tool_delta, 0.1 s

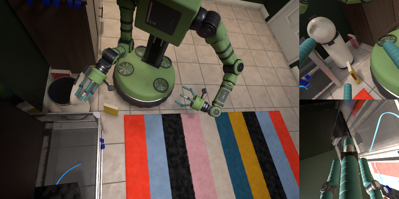R -173 688 288, -50 41 -77, -17 82 55, 38. L 346 767 390, -89 7 45, 44 -5 89, 102. Camera 1318, 19 90 39, 98 -21 0

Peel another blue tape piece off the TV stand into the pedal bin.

R412500514509499498500 L500500500
